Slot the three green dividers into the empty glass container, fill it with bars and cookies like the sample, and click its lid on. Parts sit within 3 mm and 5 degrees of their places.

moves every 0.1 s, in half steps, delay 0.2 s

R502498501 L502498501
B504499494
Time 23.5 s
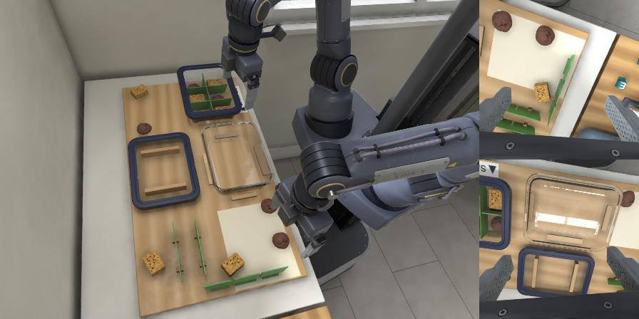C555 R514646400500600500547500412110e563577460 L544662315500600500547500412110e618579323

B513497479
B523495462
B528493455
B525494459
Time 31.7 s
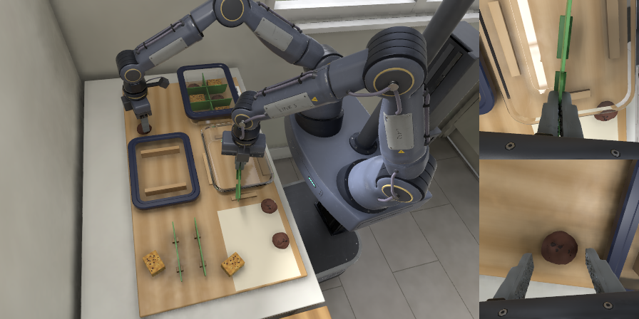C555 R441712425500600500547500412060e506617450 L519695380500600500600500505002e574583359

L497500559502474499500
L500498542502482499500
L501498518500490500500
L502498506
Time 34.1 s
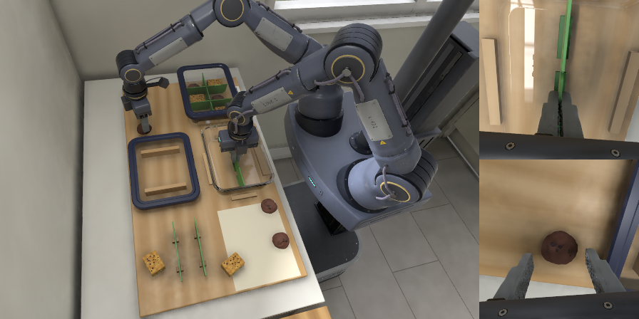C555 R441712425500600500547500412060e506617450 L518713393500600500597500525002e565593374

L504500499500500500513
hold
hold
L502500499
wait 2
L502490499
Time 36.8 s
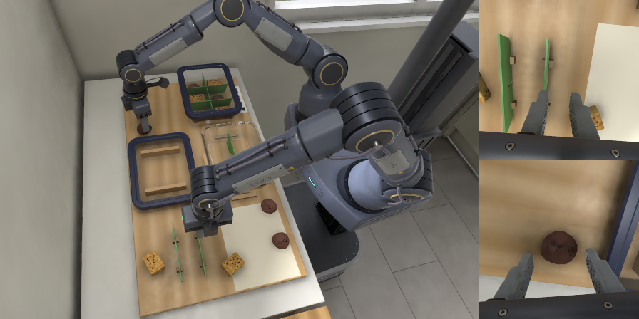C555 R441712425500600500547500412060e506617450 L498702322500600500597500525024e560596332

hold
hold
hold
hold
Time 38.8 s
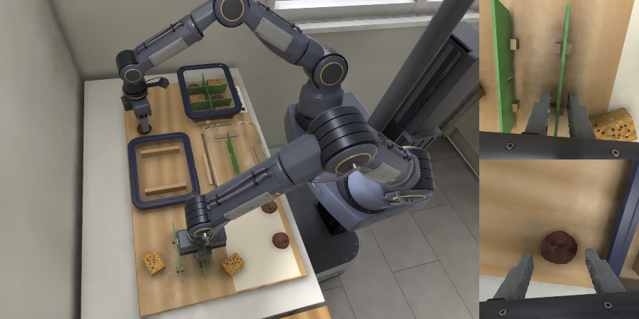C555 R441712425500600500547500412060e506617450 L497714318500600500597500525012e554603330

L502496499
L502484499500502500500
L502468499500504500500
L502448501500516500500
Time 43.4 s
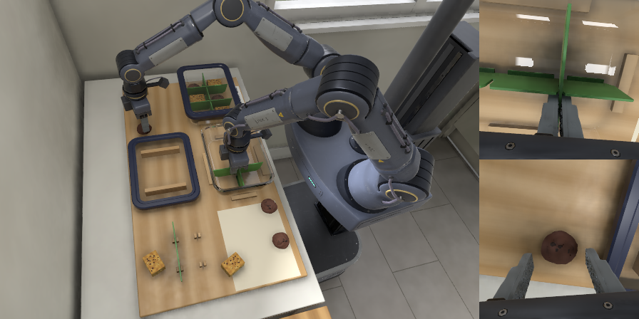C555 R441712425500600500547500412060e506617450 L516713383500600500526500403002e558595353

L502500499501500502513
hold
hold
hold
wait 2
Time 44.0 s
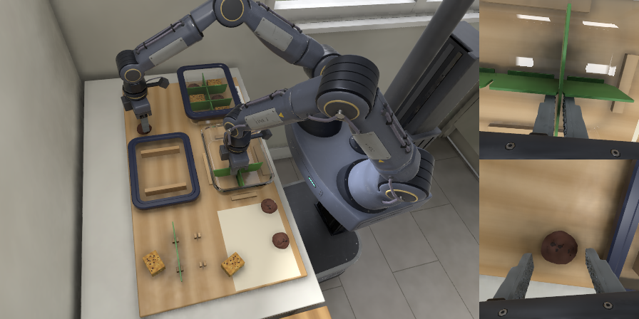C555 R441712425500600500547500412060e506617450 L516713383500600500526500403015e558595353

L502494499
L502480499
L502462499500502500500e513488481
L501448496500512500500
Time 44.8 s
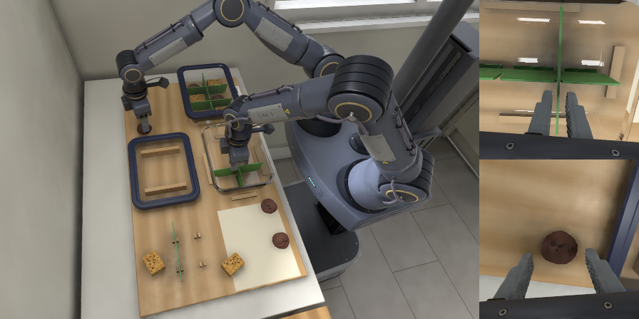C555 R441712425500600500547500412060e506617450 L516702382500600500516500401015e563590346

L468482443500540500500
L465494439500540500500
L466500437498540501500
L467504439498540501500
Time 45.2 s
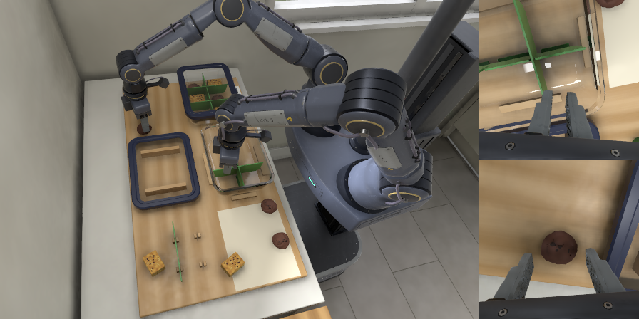C555 R441712425500600500547500412060e506617450 L510697373500600501491501400015e564591339

L468502441500540500500
L467504439500540500500
L467504439500540500500
L465504439500540500500
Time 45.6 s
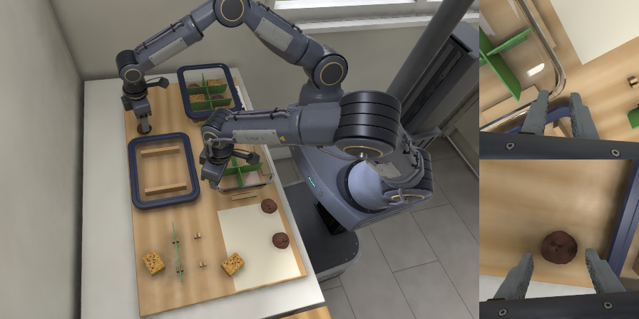C555 R441712425500600500547500412060e506617450 L503697361500600500464500407024e562595331

L465504439501540502500
L467504439499540502500
L466504437498542501500
L468504441500542500500
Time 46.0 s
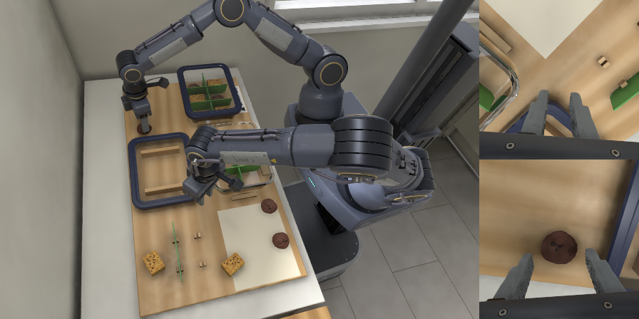C555 R441712425500600500547500412060e506617450 L495698349500600500439501421024e559600324

L468506441500540500500
L465506439501540502500
L465508439500540500500
L468514443498540501500
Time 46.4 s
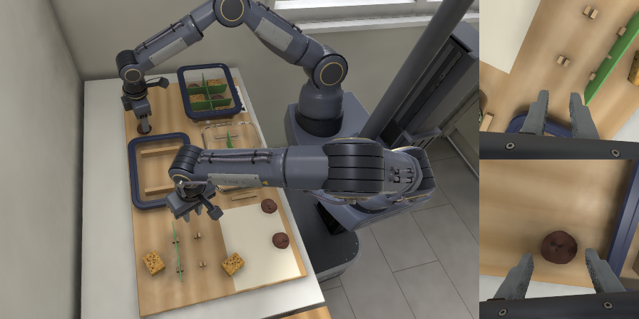C555 R441712425500600500547500412060e506617450 L488699336500600500419500442024e557606317

L472520450498536501500
L481522464501530502500
L490520482501520502500
L498512494
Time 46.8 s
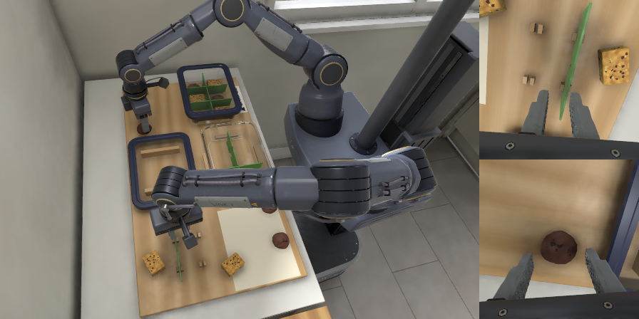C555 R441712425500600500547500412060e506617450 L481702324500600500406500466024e554614313

hold
L502500499500500500500
hold
hold
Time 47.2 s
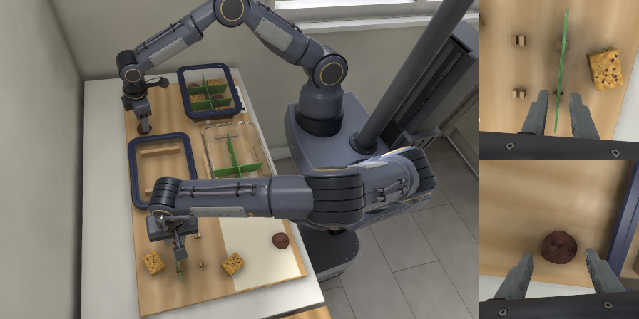C555 R441712425500600500547500412060e506617450 L480705322500600500403500475024e553617312

L502514499
L502530499
L502542499
L502540501
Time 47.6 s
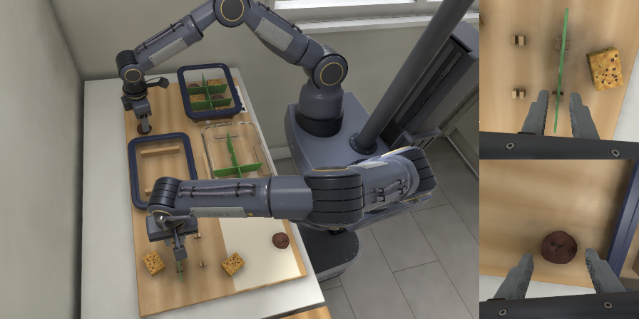C555 R441712425500600500547500412060e506617450 L480707322500600500403500475024e552619312

L502526501
L502508499
hold
L502498499500500500476
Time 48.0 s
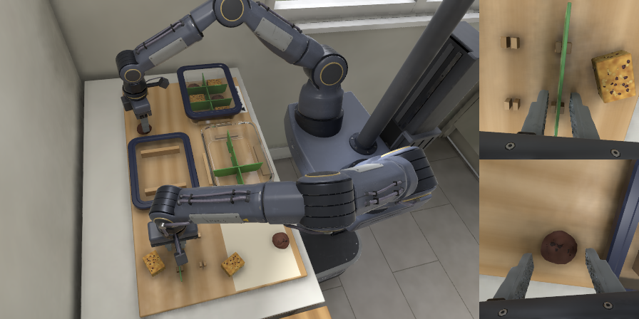C555 R441712425500600500547500412060e506617450 L480714322500600500403500475024e550621312

hold
hold
hold
hold
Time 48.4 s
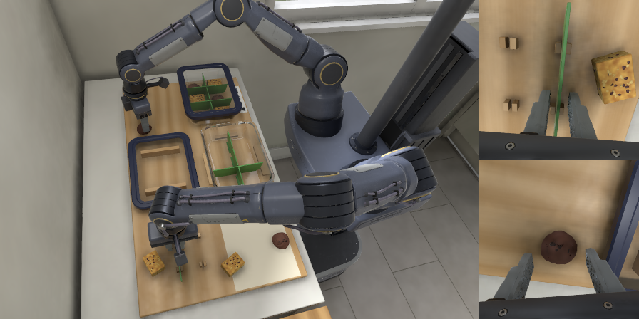C555 R441712425500600500547500412060e506617450 L480714322500600500403500475013e550622312

hold
L502494499
L502482499
L502464501500496500500
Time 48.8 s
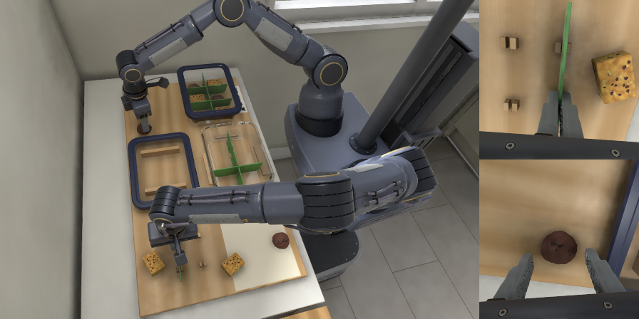C555 R441712425500600500547500412060e506617450 L480714322500600500403500475002e550621312

L502444501500484500500
L503426503500472500500
L508420514500464500500
L514422527500460500500
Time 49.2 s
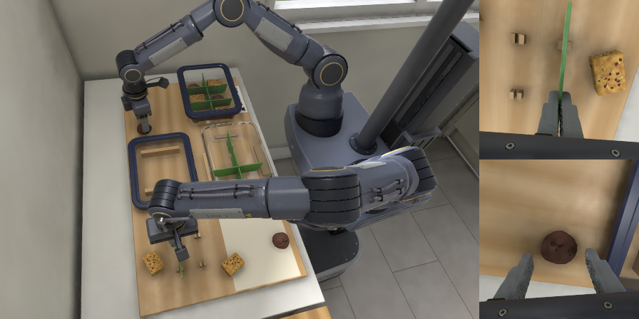C555 R441712425500600500547500412060e506617450 L480706322500600500405500468002e552618312

L521436548500460500500
L527454561500462500500
L533474574500462500500e512468526
L534490578500460500500
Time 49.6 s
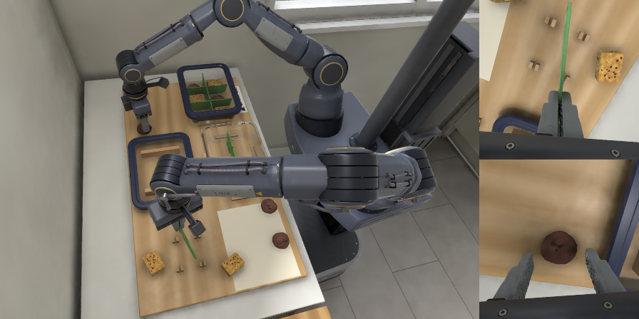C555 R441712425500600500547500412060e506617450 L483692329500600500418500443002e556609316

L535502581500460500500
L533504582500460500500
L534506580502462499500
L535506581502460499500
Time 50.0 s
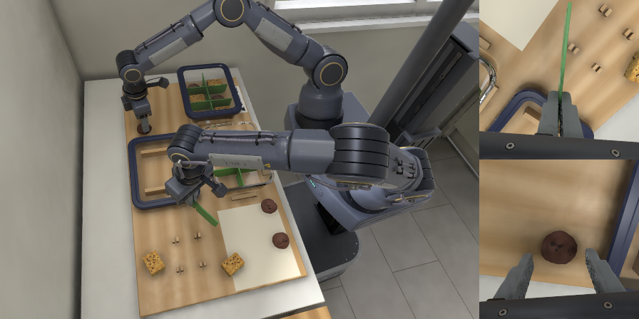C555 R441712425500600500547500412060e506617450 L490690347500600499439499421002e559601324

L534504580500462500500
L534504580500462500500
L534506578500462500500
L535506581502460499500
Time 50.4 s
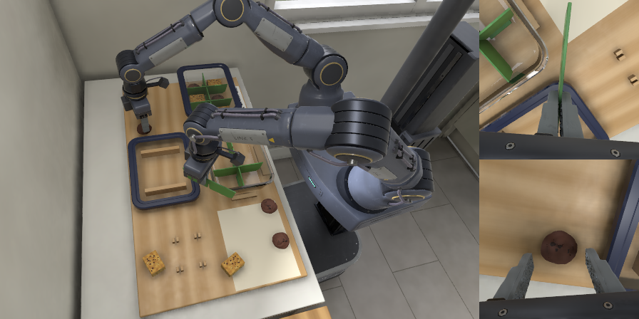C555 R441712425500600500547500412060e506617450 L496692363500600500463499407002e559596333

L534506580502460499500
L534504580500460500500
L534506580500462500500
L534506578500462500500
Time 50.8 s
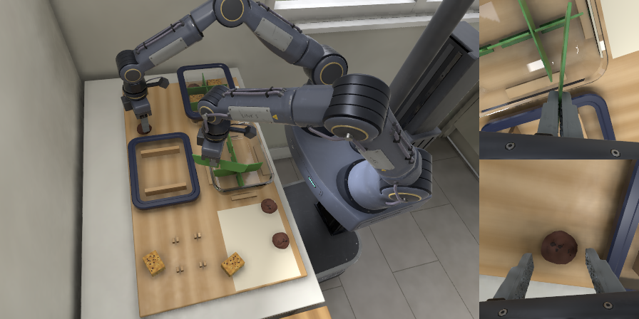C555 R441712425500600500547500412060e506617450 L503693380500600500491500400002e560594344

L533506576502462499500
L531504570500466500500
L525502557501472502500
L518502539501480502500
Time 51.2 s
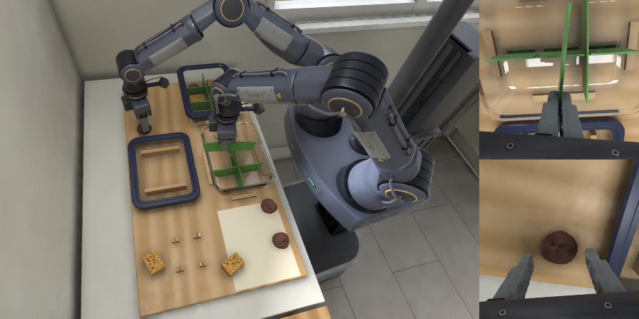C555 R441712425500600500547500412060e506617450 L509695396500600500516500401002e561593355

L510500518
hold
hold
hold
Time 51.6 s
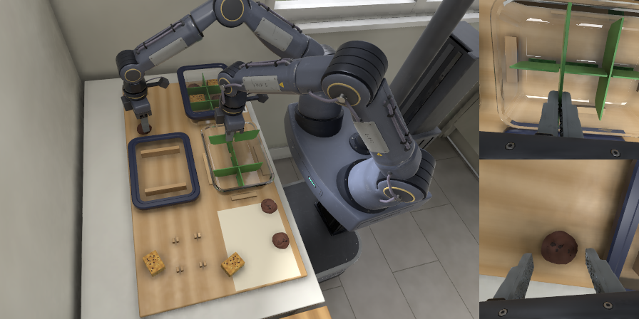C555 R441712425500600500547500412060e506617450 L511695401500600500525500403002e562592359

hold
L503514497
L503528497
L503538497
L502536499500498500500
L504538499
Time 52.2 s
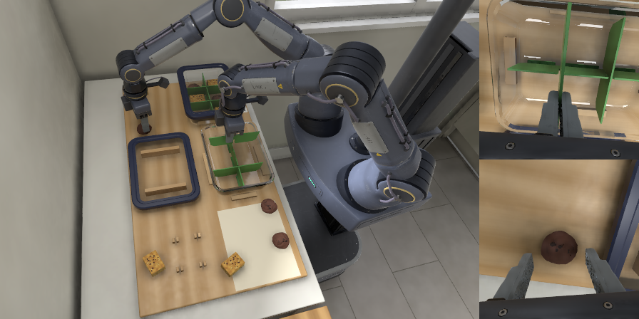C555 R441712425500600500547500412060e506617450 L511698401500600500525500403002e560593360

L504536499
L502536499
L502534499
L502532499
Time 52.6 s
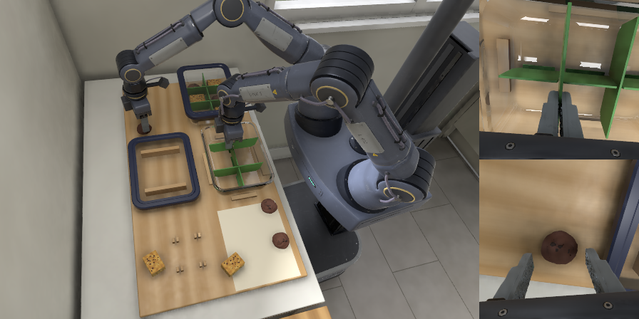C555 R441712425500600500547500412060e506617450 L512706401500600500526500403002e557597362

L503524497
L502514499
L502504499
L502500499
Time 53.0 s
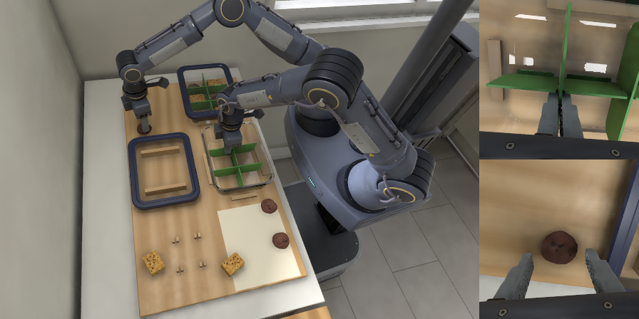C555 R441712425500600500547500412060e506617450 L511712401500600500526500403002e555600363

hold
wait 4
R502512499500500500497
R502526499
R502534499
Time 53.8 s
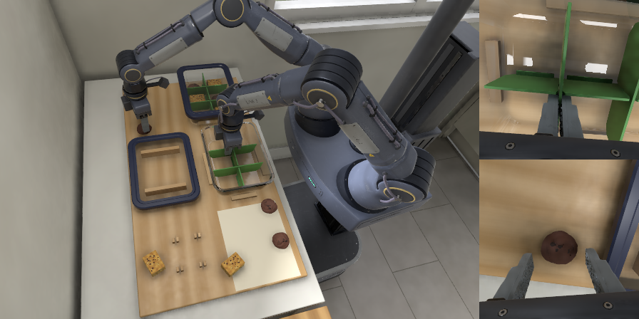C555 R441712425500600500547500412060e506617450 L511713401500600500526500403002e555600363

R502530499
R502520499500500500497
hold
hold
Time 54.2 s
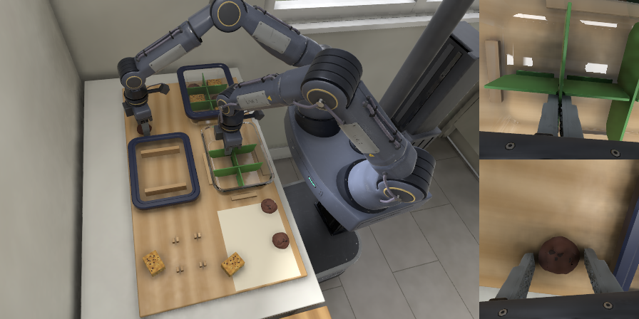C555 R441719425500600500547500412054e504621449 L512713401500600500526500403002e555600363

R504498499500500500497 L502500499500500500513
hold
R504498499500500500497
hold
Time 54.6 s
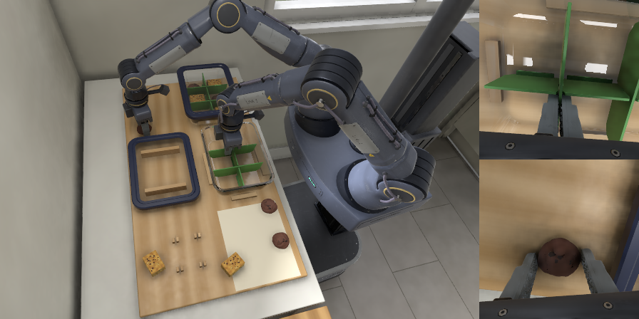C555 R440719425500600500547500412051e504621449 L511713401500600500526500403003e554600363

R502498499500500500497
hold
R502494499 L502496499
R506482498498498501500 L502482499e500496487
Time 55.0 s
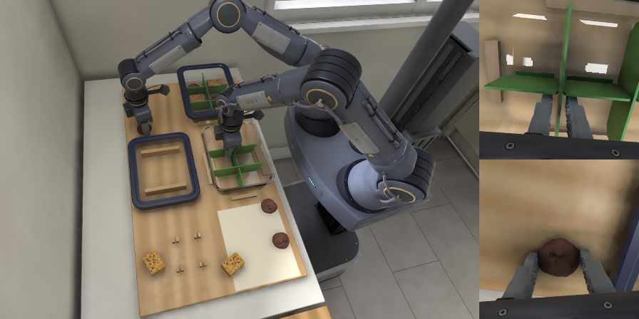C555 R441719425500600500547500412048e504621449 L511713401500600500526500403015e554600364

R511466497498494501500 L504464499e507486483
R535448492498486499500 L503440497
R564442483498478499500 L507426494500498500500
R587448476497474497500 L515418479500494500500
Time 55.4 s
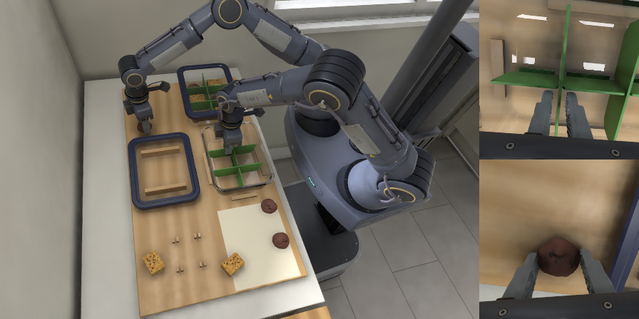C555 R443713424501600499551499414048e507616451 L512707401500600500526500403015e557597361

R600458472497474497500e545438526 L525420459500492500540
R605466473497474497500e545446526 L539448434500492500540
R605470473495474497500e546448522 L549480419500494500540
R608470472494472495500 L554506409500492500540
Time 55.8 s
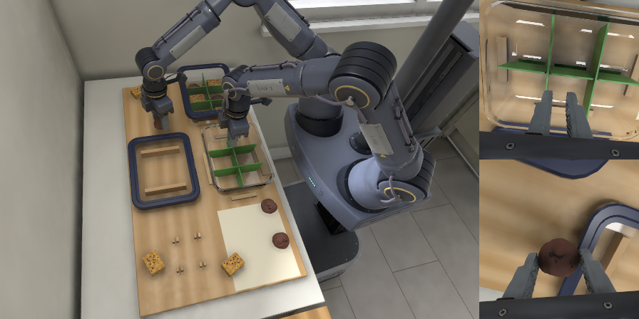C555 R462705420502600497566496425048e516603456 L516692394500600500530500405015e566588353

R607472472494472495500 L554518409500492500540
R605474473497472497500 L554524409500492500529
R607474472497474497500 L554524409500494500500
R606478470495474497500 L555524406500492500500
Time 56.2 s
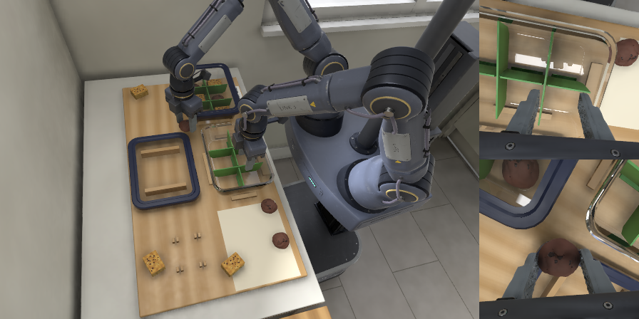C555 R483699414505600495579492439048e526593459 L526695375500600500535500406055e574583342

R595488476494476495500 L554524409499492498500
R572502483497480497500 L554524409499492498500
R543514489499488498500 L553524411500494500500
R519514494499494498500 L553524411498492501500
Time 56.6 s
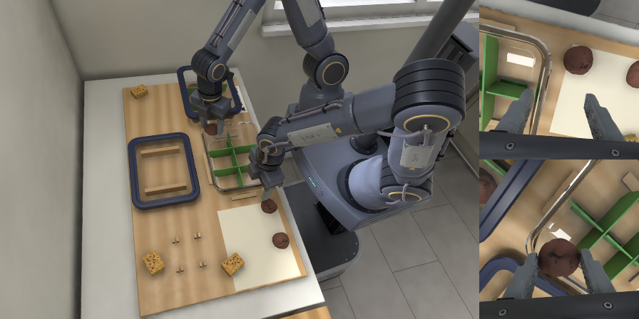C555 R502697409508599493588489454048e534587460 L537700356500600500540500408060e582581333

L553524411498492501500
L552530416500492500500
L546534424500494500500
L534536446
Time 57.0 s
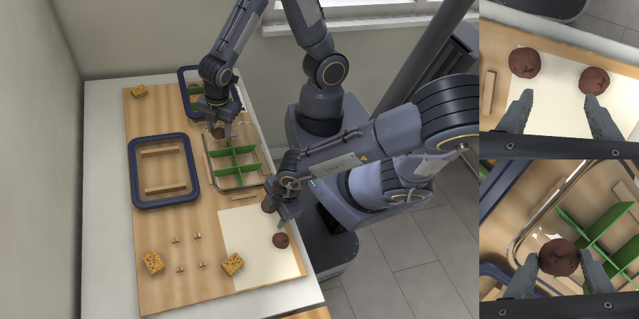C555 R504699408509599493589489456048e533588460 L546704341500600500544500410060e587580327

L517530472498496501500
L507518489
hold
hold
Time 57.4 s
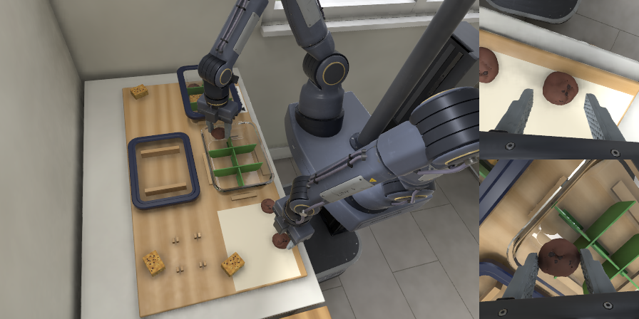C555 R504699408509599493589488456048e533588460 L552712331500600500547500412060e585582323

hold
R502514501
R502530501
R501544502
R500550500 L500502500500500500497
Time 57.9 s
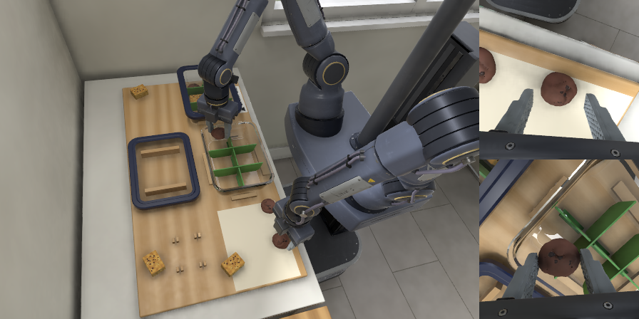C555 R504701408509599493589488456048e531589459 L552712331500600500547500412060e585582323

R502554501 L500514500500500500496
R502550499 L500526500
R502540501 L500534500
R502528499 L502532499500502500500
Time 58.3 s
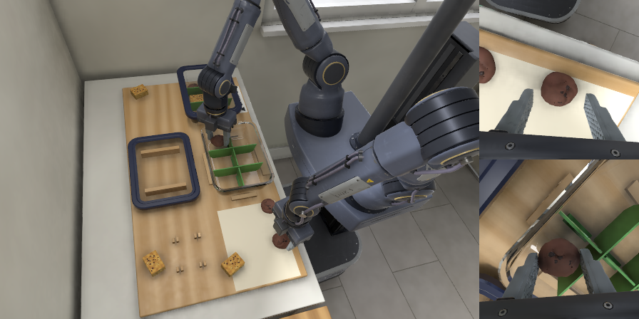C555 R504711409510599493589488456048e525594456 L552714331500600500548500412055e582584323

R502514499 L502520499
R502504499 L502506501500500500500
hold
R502498501500500500503 L502500501500500500497
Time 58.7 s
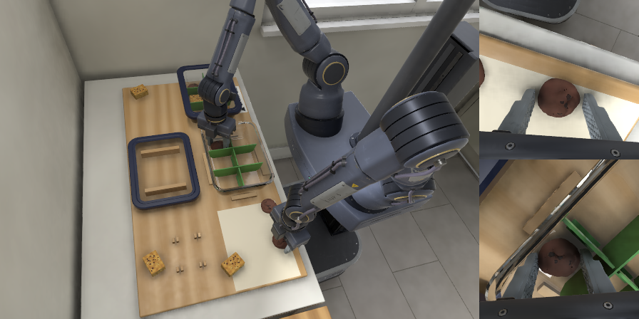C555 R504716408510599493589488456048e522596454 L552719330500600500547500412056e577586323

L502500499500500500496
hold
hold
L501498502500500500497
hold
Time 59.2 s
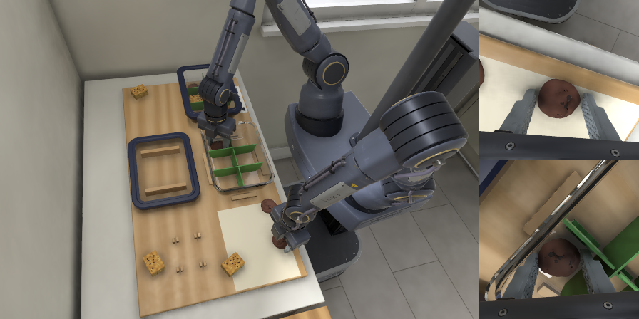C555 R504716409509599493589488456051e522596454 L552719330500600500547500412052e577586323

L500500500500500500497
L502500499
hold
R502500499
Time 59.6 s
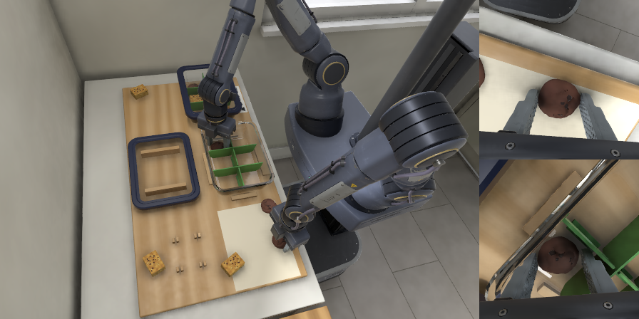C555 R504716409509599493589488456051e522596454 L552719331500600500547500412048e577586323

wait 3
R500482500 L502484501500498500500
R500462500 L499468504500494500500
R502440501 L488446514501486498500
R501428504501502502500 L475434528501480498500
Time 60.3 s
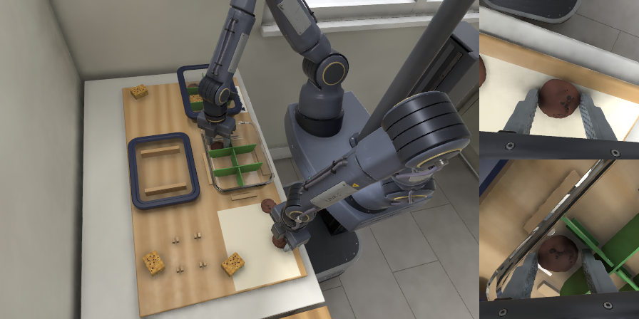C555 R504713408509599493589488456051e524594455 L552716331500600500549500413048e580585323

R492414509501506502500 L459438550503476497500
R478408517502510501500 L446452564503474495500
R454424535502512501500 L436464573503472495500
R434452551502512501500 L433474575503472495500
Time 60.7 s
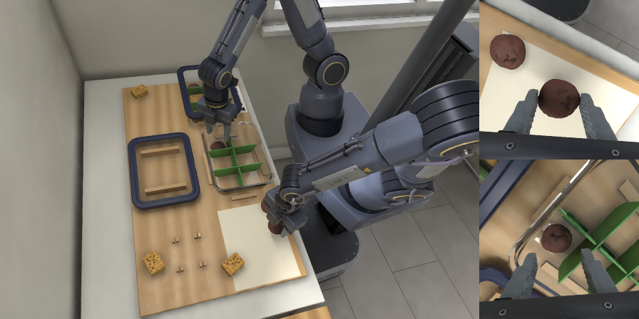C555 R502697410508599493588490453051e534587460 L544704340503600502562500422048e585581327

R420484566502512501500 L433478576503472495500e456514534
R414506570503512503500 L433478576503472495500
R412518570503512503500 L433478576503474497500
R414518568503512503500 L433480576503474497500
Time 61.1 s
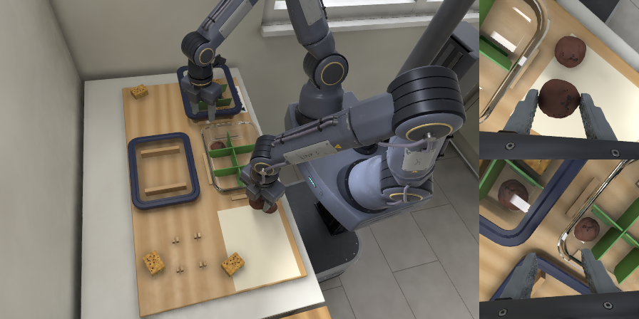C555 R489691420507600494584491446051e536587464 L532700353506600504575498434048e579582333

R412518568503512503500 L436488573503474497500
R412518568503512503500 L442496565503474497500
R414518568503514503500 L459508546501482498500
R416518567503514503500 L477516528502488499500
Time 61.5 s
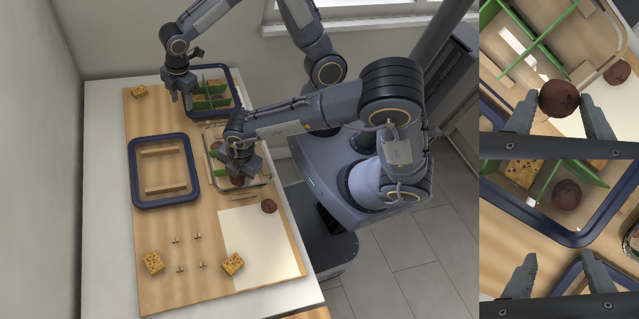C555 R471695434505600496579494439051e529593466 L518697368508599507586497449048e570586341

R414520568503512503500e453556512 L491514511
R415518565503512503500e453560510
R415518565504512505500e452564506
R414520568504512505500
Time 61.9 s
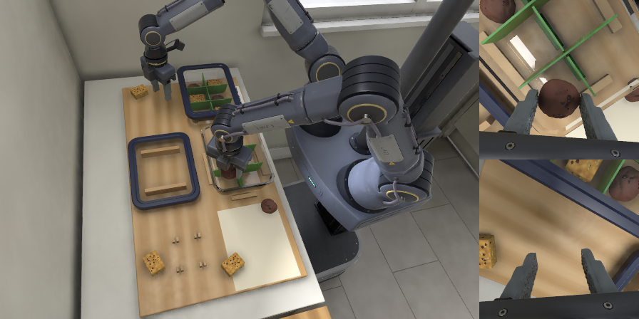C555 R451700450503600497573496431051e517606468 L513699374508599508589497455048e564590346

R419526564503512503500
R425530558503512503500
R447532539503508503500
R471528521503506503500
